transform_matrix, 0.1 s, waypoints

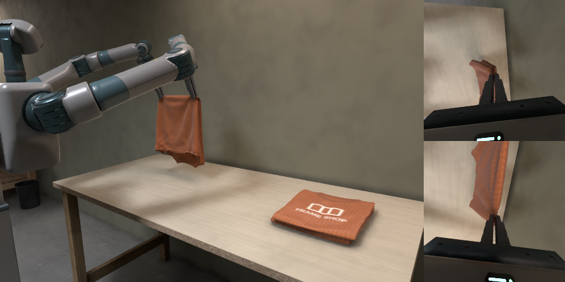R 764 -185 436, 37 0 -93, 93 2 37, 6. L 757 47 436, 37 0 -93, 93 2 37, 5. Base. Camera -352 -1208 503, 76 62 -19, 63 -78 -3
right matrix: -0.024 0.927 0.373 0.764 1.000 0.025 0.003 -0.185 -0.007 0.373 -0.928 0.436; gripper: 0.006
left matrix: -0.024 0.928 0.373 0.757 1.000 0.024 0.004 0.047 -0.006 0.373 -0.928 0.436; gripper: 0.005
base: 0.000 0.000 0.000

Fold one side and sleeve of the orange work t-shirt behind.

right matrix: -0.025 0.927 0.374 0.764 1.000 0.026 0.002 -0.184 -0.008 0.374 -0.928 0.437; gripper: 0.004
left matrix: -0.026 0.927 0.374 0.757 1.000 0.026 0.004 0.047 -0.006 0.374 -0.927 0.437; gripper: 0.001
base: 0.000 -0.003 0.000
